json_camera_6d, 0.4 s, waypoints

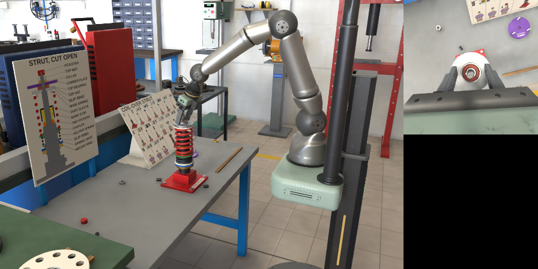R -80 -65 1549, -32 79 53, 58 -28 77, 54. Base. Camera 1483, -1 -94 -34
{"arm": {"position": [-0.080, -0.065, 1.549], "rotation": [-0.748, -0.553, 0.367, 0.581, -0.278, 0.765], "gripper": 0.054}, "base": [0.000, 0.000, 0.000]}

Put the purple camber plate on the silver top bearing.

{"arm": {"position": [-0.079, -0.127, 1.556], "rotation": [-0.762, -0.525, 0.379, 0.577, -0.283, 0.767], "gripper": 0.054}, "base": [0.000, 0.000, 0.000]}
